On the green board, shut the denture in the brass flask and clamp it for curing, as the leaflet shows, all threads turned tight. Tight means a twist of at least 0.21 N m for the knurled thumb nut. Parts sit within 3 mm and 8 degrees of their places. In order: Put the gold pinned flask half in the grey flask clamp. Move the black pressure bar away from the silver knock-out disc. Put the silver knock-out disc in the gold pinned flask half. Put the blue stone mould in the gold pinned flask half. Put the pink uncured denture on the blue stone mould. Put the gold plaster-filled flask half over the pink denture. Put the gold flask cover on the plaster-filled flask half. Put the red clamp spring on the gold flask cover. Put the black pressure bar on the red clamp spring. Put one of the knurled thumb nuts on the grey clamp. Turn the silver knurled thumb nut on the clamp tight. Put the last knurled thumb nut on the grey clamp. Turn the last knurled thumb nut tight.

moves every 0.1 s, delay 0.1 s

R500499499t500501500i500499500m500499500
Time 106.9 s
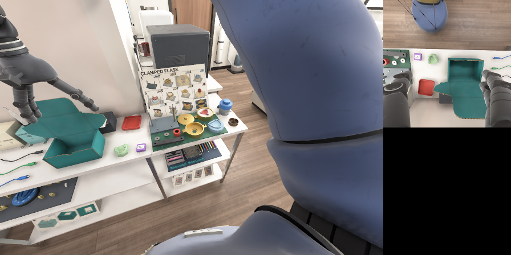C545 R388568338500600500404500472152t500408677i515590678m485590678e499463341

R505499500500499500500t500509500i500491500m500491500
R512499502500498500500t500512500i500488500m500488500
R525498507500495500500t500511500i500489500m500489500
R539498513500492500500t500509499i500490499m500490499
R550499517500490500500t500507500i500491500m500491500e547493515
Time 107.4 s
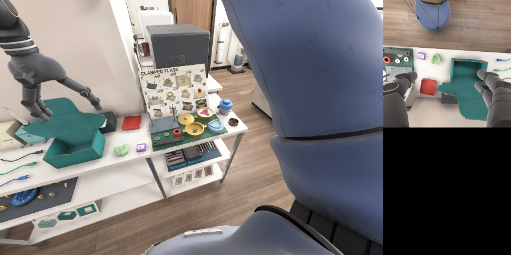C545 R396568341500600500406500467134t500421677i515578679m485578679e504462343

R555499518500489500500t500506500i500496500m500496500e551492513
R557498517500489499500t500500501e553493512
R556498517500489499500t500501501i500495500m500495500e552495510
R555499517500489499500t500500499i500498500m500498500e552496507
R555500518500489499500t500504499e552497505
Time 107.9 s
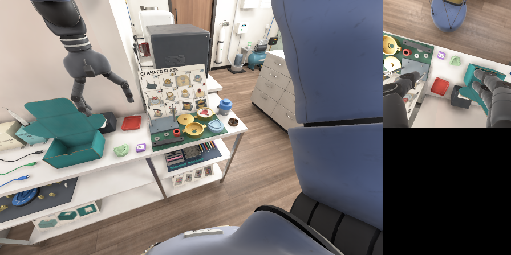C545 R429568352499600500416499446120t500426678i515569678m485569678e538458351

R555499518500489499500t500508500i500496500m500496500e550498503
R554499518500489499500t500502500i500501500m500501500e550499501
R554499517500489499500t500503500i500496500m500496500e550500498
R555499517500489499500t500497500i500502500m500502500e550501496
R555498517500489499500e549501495
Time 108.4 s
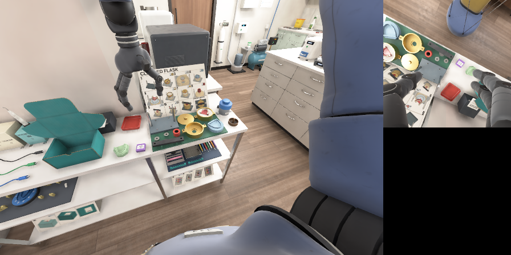C545 R455568361499600500427499431114t500431677i515567678m485567678e562457351

R555498517500489499500t500498500e548502493
R554500518501490498500e547504492
R554501518501490498500e546506491
R553505517500489499500e545509492
R552512517500487499500e544513494
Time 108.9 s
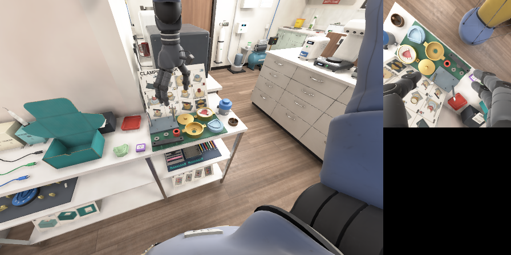C545 R486568371499600500443500418117t500429677i515569678m485569678e589459347

R544526514500486499500e534518501
R532540510501486499500e523522509
R518548505501489499500e511523515
R506548501501493499500e502523518
R501547499e497524520
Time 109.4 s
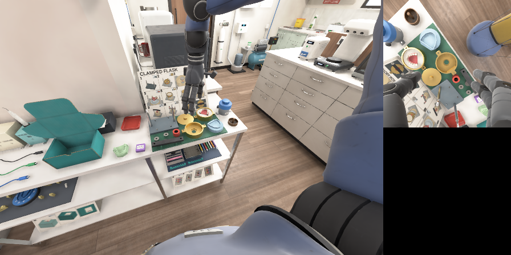C545 R503588378500600499464499407117t500429677i515569678m485569678e605469348

R500545498e497524520
R500544498e497525520
R500544498e496526519
R499538499e499528518
R499526499e505532517
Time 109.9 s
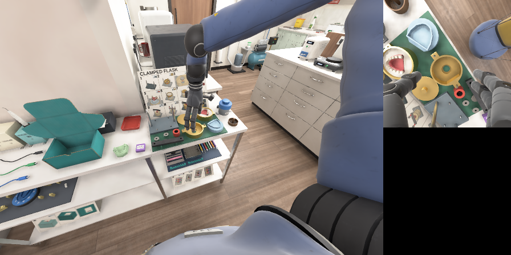C545 R504613377501600500465500406117t500429677i515569678m485569678e602481359

R499513499e507526512
R500504498
hold
hold
R499499499
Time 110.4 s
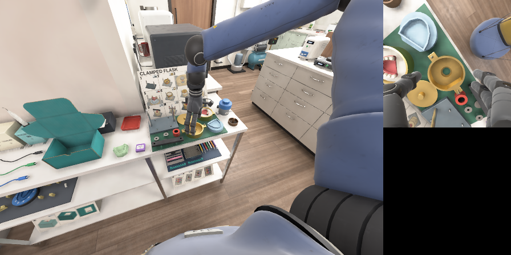C545 R504618377500600500465500406117t500429677i515569678m485569678e603489363

hold
hold
R499498498
hold
hold
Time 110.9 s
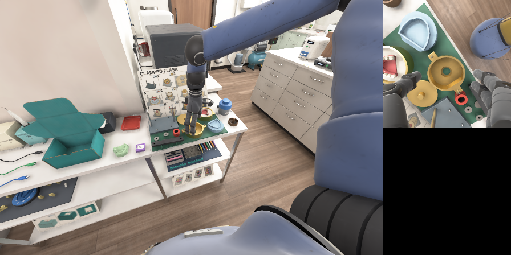C545 R504618377500600500465500406117t500429677i515569678m485569678e603489363

R499498499500498500500
R499497499500489500500
R499496499500479500500
R498498500500468500500e498497499
R498500501500458500500
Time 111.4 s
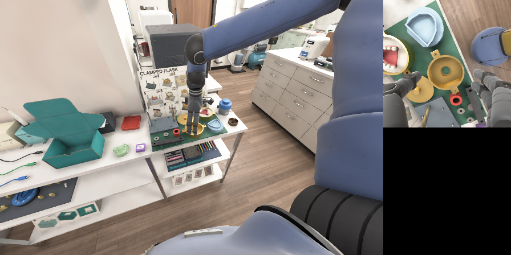C545 R503618377500600500487500401117t500429677i515569678m485569678e603489363

R497501501500454500500e496496500
R497501501500454500500
R498501501500454500500e495496499
R499502500500455500500
R499502499500463500500e503512505
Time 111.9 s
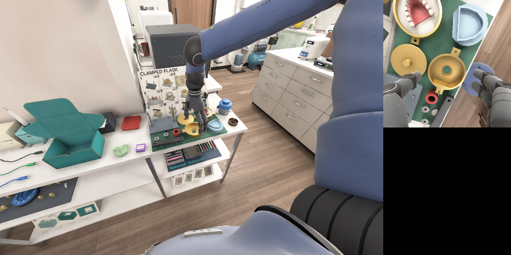C545 R503619379500600499572499431117t500429677i515569678m485569678e599485363

R499503499500474500500e506519508
R499502499500486500500
hold
R499498498
hold
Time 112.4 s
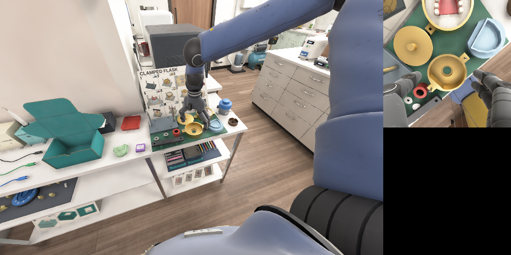C545 R502620378500600499587499451117t500429677i515569678m485569678e600489364

hold
hold
R499504499
R499509499
R499515499501500500500
R499518499
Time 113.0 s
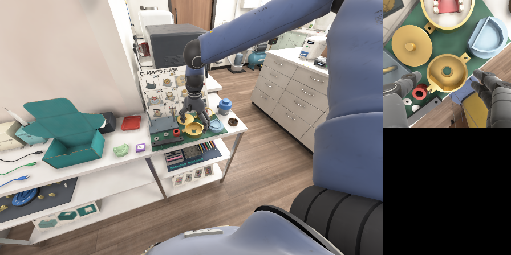C545 R502623379500600499587499451117t500429677i515569678m485569678e600492366

R499515498
R500509499
hold
hold
hold
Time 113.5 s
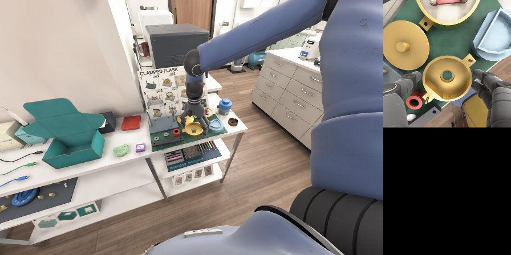C545 R503630379500600500587500451117t500429677i515569678m485569678e599495368

R499499499
Rt500505500i500497500m500497500
Rt500506500i500496500m500496500
hold
Ri500496500m500496500
Ri500496500m500496500
Ri500496500m500496500
Rt500502500i500496500m500496500
Rt500503500i500496500m500496500
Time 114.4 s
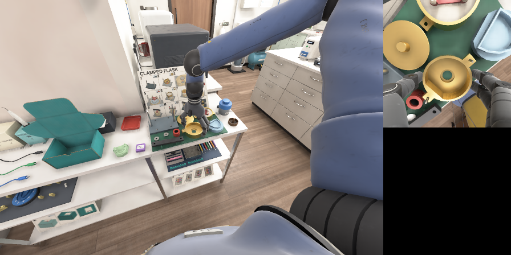C545 R503630379500600500587500451104t500435677i515562678m485562678e599495368

Rt500503500i500496500m500501500
Rt500502500i500498500m500498500
Rt500510500i500492500m500491500
Rt500519500i500485500m500484500
Rt500522499i500482500m500482500
Rt500523499i500481500m500481500
hold
hold
Ri500482499
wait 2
R499492499500500500500
R499484499
R499470498500502500500e506485490
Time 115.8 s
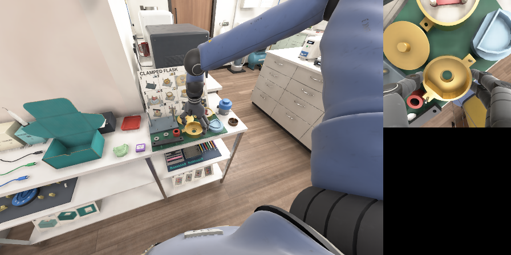C545 R503628379500600500587500450100t500438677i515560678m485560678e599495367

R496458497500505500500e505479487
R485462496500514500500e495484494
R472477493500524500500e480492503
R457490491500532500500e463498511
R447496488500536500500e453502515
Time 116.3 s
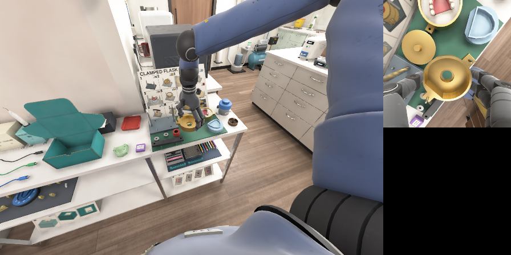C545 R494614377500600500570500429100t500438677i515560678m485560678e596487365

R442497487500538500500e448504516
R444497486500537500500e450506514
R451497491500534501500e457507511
R461500499500530501500e467510509
R472503518500531501500e478514509
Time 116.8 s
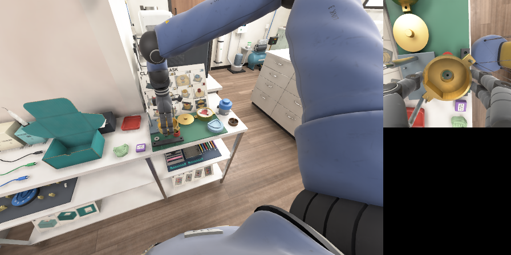C545 R465615372501600500505500400100t500438677i515559678m485560678e566489373

R481507535500532501500e486519510
R486508544501531501500e489519510
R488508540501528500500e489518509
R491506526501520500500e492515507
R495506513501512500500e496511505
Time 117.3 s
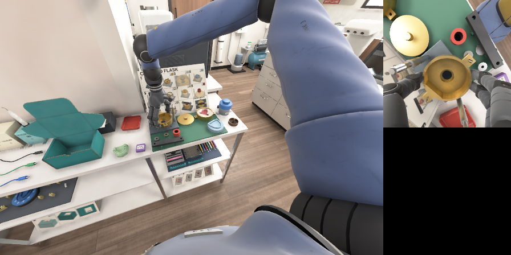C545 R457620390501600499456499410099t500438677i515559678m485560678e559496376

R499502504e500506503
R500499500501501501500e501503501
R500497499
hold
hold
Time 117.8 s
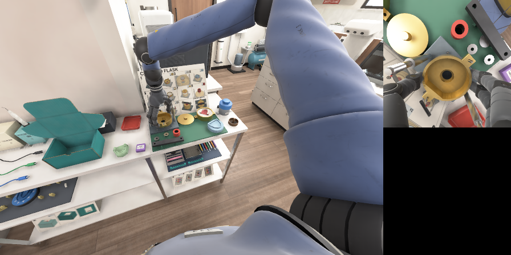C545 R456622392500600499450499413099t500438677i515559678m485560678e558499378

hold
R499500498
R499502498
R499504498
R499503498
R499503498
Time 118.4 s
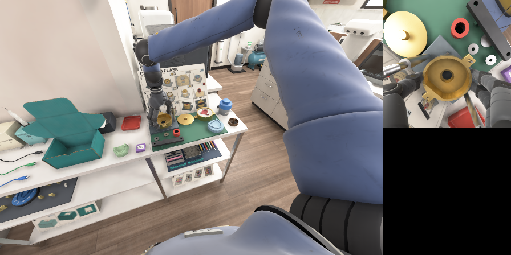C545 R456624392500600499450499413099t500438677i515559678m485560678e558501378

R499503499
hold
hold
hold
R500500499t500518500i500487500m500487500
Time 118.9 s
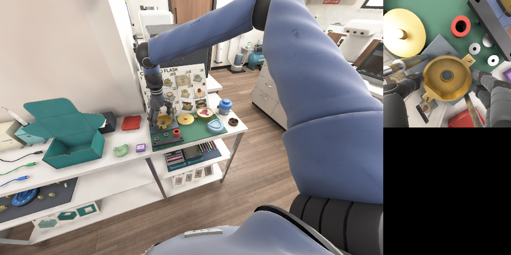C545 R456626392500600500450500413099t500438677i515559678m485560678e558502379

R500500499500500499500t500506500i500496500m500496500
Rt500499500i500501500m500501500
Rt500498500i500502500m500502500
Rt500497500i500503500m500503500
Rt500496500i500504500m500504500
Rt500492500i500509500m500509500
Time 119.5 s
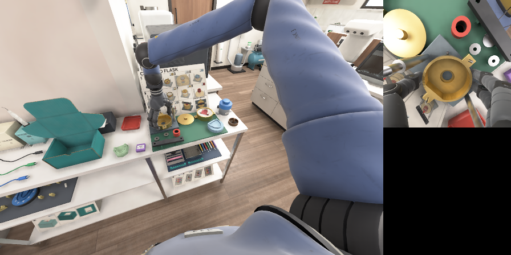C545 R456626392501600500450500413107t500434677i515563678m485564678e557502379

Rt500494500i500507500m500507500
Rm500503500
Ri500501500
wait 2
R499498498t500501500
R499494498
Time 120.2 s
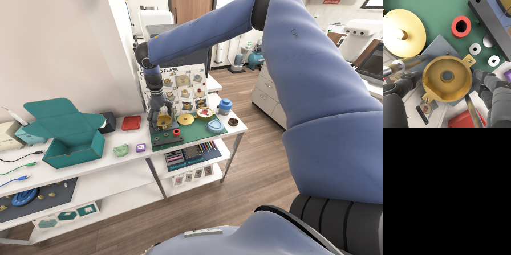C545 R456626392501600500450500413119t500428677i515569678m485569678e557502379

R499490499
R499485499
R499484499
R500489499
R500495499
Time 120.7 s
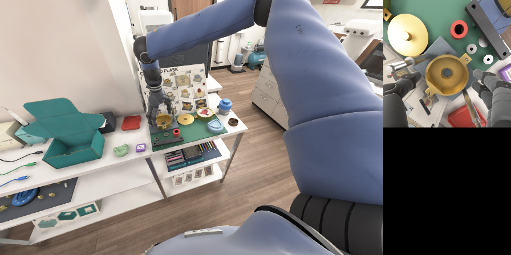C545 R456620392500600500450500413118t500429677i515569678m485569678e558499378

hold
R499499499
R499498498t500504500i500496500m500496500
R499494498500499500500t500512500i500488500m500489500e501495498
R501490495500497500500i500488500m500489500e502493497
R504490485500492500500i500488500m500488500e507493497
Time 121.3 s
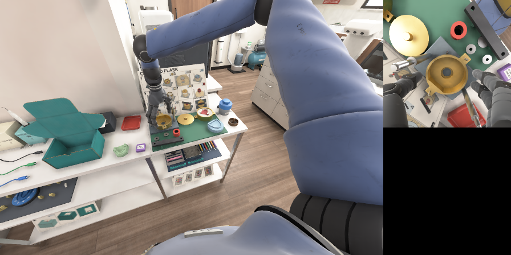C545 R456619392500600500451500413110t500433677i515566678m485566678e558497377

R508493473500486500500t500504500i500488500m500488500e511494497
R512494461500480500500t500503500i500488500m500488500e514493496
R515495452500476500500t500505500i500488500m500488500e516490494
R517495448500475500500t500508500i500488500m500488500e515489494
R516497448500475500500t500509500i500488500m500488500e513492495
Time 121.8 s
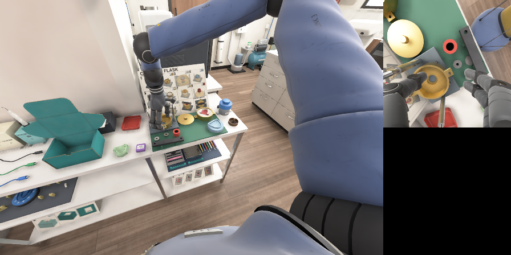C545 R462616376500600500478500402082t500443677i515547678m485548678e564492374

R513507457499474500500t500511500i500488500m500488500e507499499
R510516468499475499500t500511500i500489500m500489500
R505518483499482499500t500512500i500495500m500495500
R501515493499489500500t500512500i500496500m500495500
R500508498t500502500
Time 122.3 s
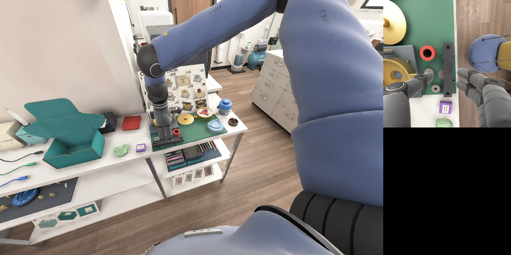C545 R468621357500600501522501402051t500458677i515531678m485532678e565491374

Rt500507498i500492498m500492498
Rt500502500i500499500m500499500
Rt500509498i500496499m500496499
Rt500502501i500503501m500503501
Rt500502500i500499500m500499500
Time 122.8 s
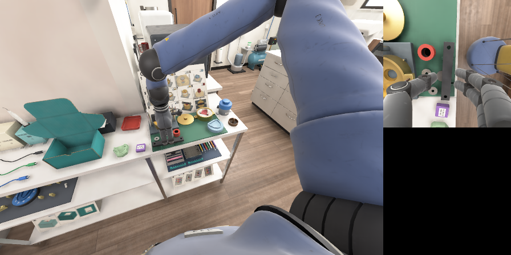C545 R468624357500600500525500403036t500469676i515527677m485527678e566493375

R499503499i500503501m500503501
R499509499m500502500
R499513499500500499500
R499513499i500501500
R499509499
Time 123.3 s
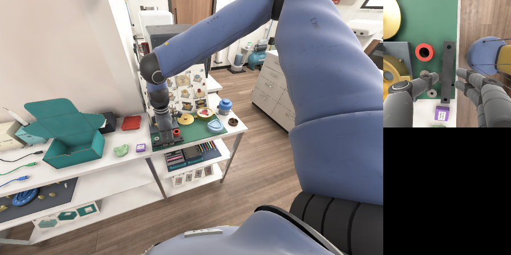C545 R468628357501600500525500403038t500469676i515529678m485529678e563496376

R500504498
hold
hold
hold
hold
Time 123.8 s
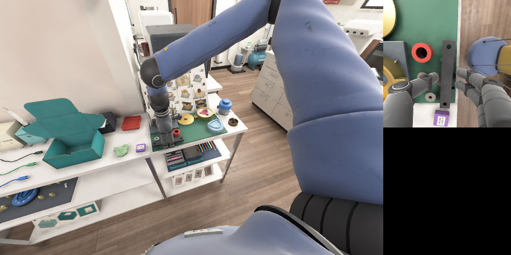C545 R468630356501600500525500403038t500469676i515530678m485529678e563497377

Rt500504500i500496500m500496500
Ri500495500m500495500
Rt500504500i500495500
Rt500504500i500495500m500495500
Rt500504500i500495500m500495500
Rt500504500i500495500
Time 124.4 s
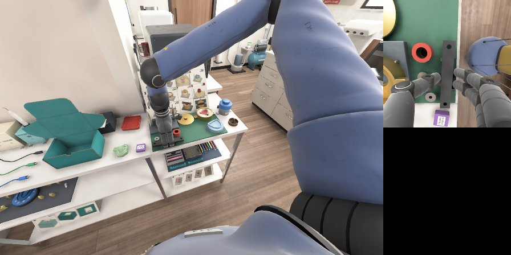C545 R468630356501600500525500403027t500474676i515524678m485524678e563497377

Rt500504500i500495500m500495500
Rt500503499i500497499m500498499
Rt500510496i500492497m500492497
Rt500517493i500486495m500487495
Rt500519492i500485494m500485495
Rt500519492i500484494m500485495
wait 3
R499498499
R499497499
hold
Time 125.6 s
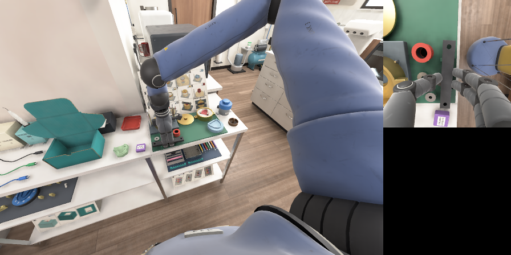C545 R468630356501600500525500403020t500478676i515520678m485520678e563497377

hold
hold
R499492499e505495498
R501486499e508492496
R511482502e519491494
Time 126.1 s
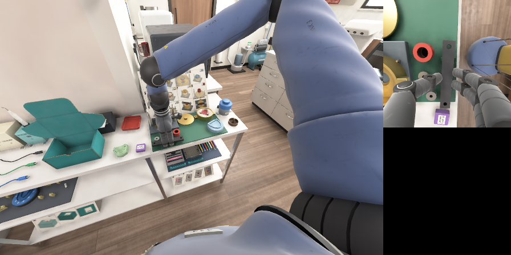C545 R468628356500600500525500403020t500478676i515520678m485520678e564496376

R523481507e532492493
R536487513e547497493
R546494516e554503492
R551498518499500500500e557505489
R550499517e555506487
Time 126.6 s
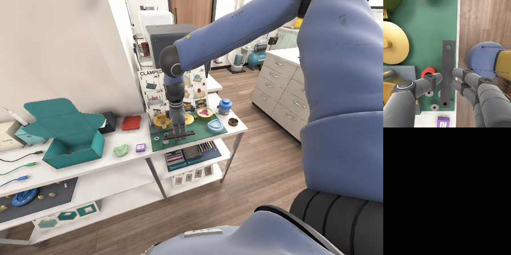C545 R488623364500600499525499403020t500478676i515520678m485520678e588494371

R544504514e547510489
R535508512e535512492
R520511507e519512498
R507512502e506510502
R500507499e500506503
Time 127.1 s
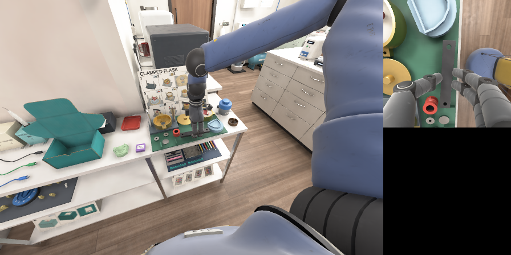C545 R504628370500600499525499403020t500478676i515520678m485520678e603499368

Re501503501
R499497499501500500500
hold
R500498499
R500500499
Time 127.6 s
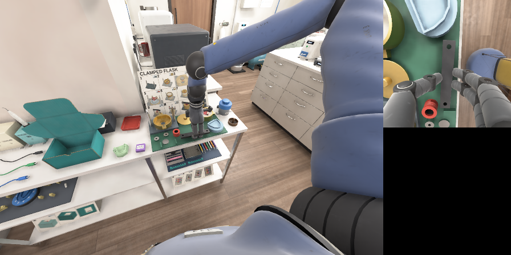C545 R504629370500600499525500403020t500478676i515520678m485520678e603499368

R500503499501500499500
R499504499
R499503499
hold
hold
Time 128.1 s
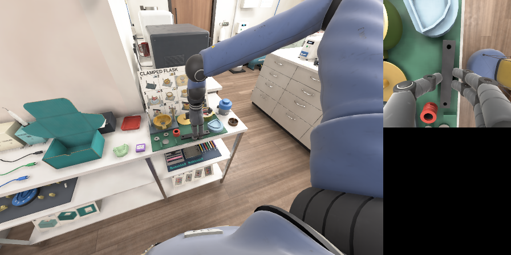C545 R504632370501600500525500403020t500478676i515520678m485520678e602500369

hold
R499499499t500509497i500492498m500492498
Rt500499500i500499500m500499500
Rt500499500i500502500m500502500
Rt500498500i500503500m500503500
Rt500498500i500505500m500505500
Rt500498499
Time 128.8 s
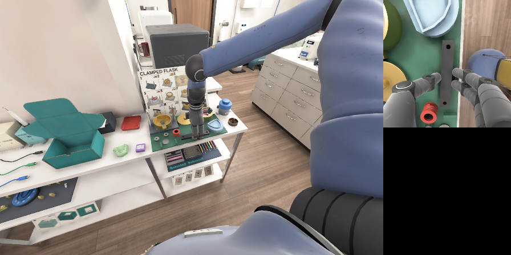C545 R504632370501600500525500403025t500475676i515522678m485522678e602501369

hold
hold
Rt500501500
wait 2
R499491498t500503501i500497500m500497500
R498483498500499500500t500499501i500499500m500499500
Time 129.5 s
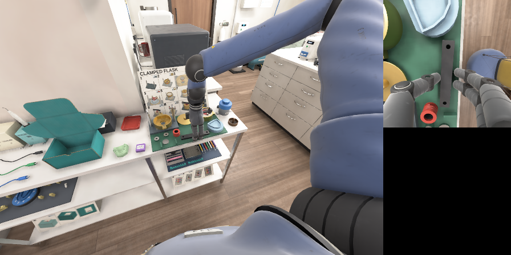C545 R504631370501600500525500403029t500474676i515525678m485525678e602501369

R491478497500494501500t500505499i500494499m500495499e499487494
R480479494500488500500t500512496i500489497m500490497
R464487489500482500500t500502500i500499500m500499500
R450495486500479500500t500504499i500497499m500497499e452492512
R443499485500478500500t500494503i500505502m500504502e444494513
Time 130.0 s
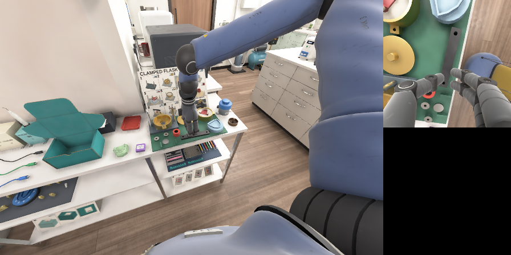C545 R490623366500600500548500412016t500480675i515519677m485519677e589493370

R443499483500477500500e443496511
R448499484500479501500e450499508
R456499486500482501500e458499505
R472502491500488501500m500501500e473501503
R485504495500493501500e487505503
